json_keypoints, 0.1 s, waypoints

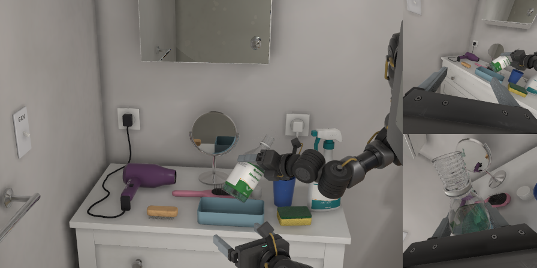R 441 -501 167, 80 -55 -25, -56 -50 -67, 68. L 452 -96 166, 57 -82 -4, -82 -57 0, 100. Camera 412 950 800, 11 -93 -35, -99 -12 0
{"right": {"points": [345.4, -435.1, 197.5, 465.2, -479.4, 196.5, 416.5, -523.1, 138.1]}, "left": {"points": [383.5, 1.9, 170.2, 403.3, -130.8, 165.7, 501.5, -61.8, 165.7]}}

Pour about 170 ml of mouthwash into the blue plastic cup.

{"right": {"points": [350.3, -434.2, 209.0, 472.9, -467.2, 199.8, 425.7, -519.4, 151.8]}, "left": {"points": [383.2, 1.5, 170.4, 402.6, -131.2, 165.7, 501.0, -62.5, 167.0]}}
